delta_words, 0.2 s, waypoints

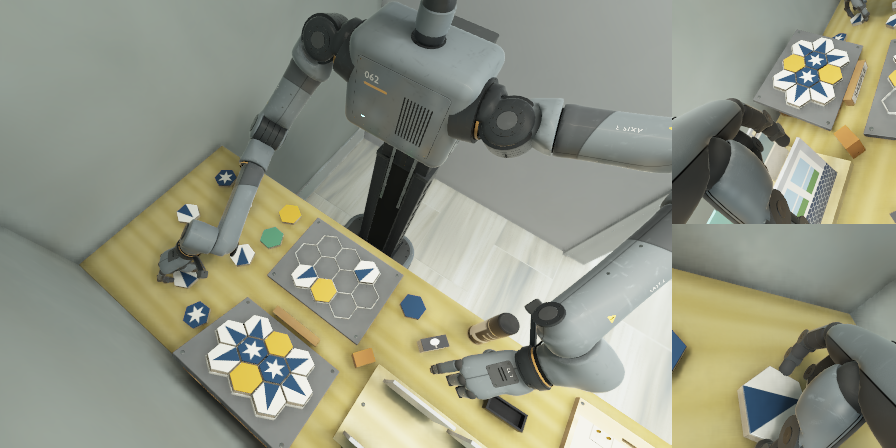R -424 923 303, -1 100 0, -98 -1 -20, 41, tips 16 6 121, 27 83 117, 6 44 68, -13 40 60. L 262 678 34, -5 100 1, 97 5 23, 53, tips 17 0 124, 28 -94 125, 6 -44 75, -13 -40 67. Base. Camera 1845, 3 89 46, 100 -3 0

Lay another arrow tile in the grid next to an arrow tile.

R down 1 tipaway 0 close 15t501510500i500492499m500500497r500500498 L right 0 close 1t500500500i500500500m500500499r500500500 B500500500
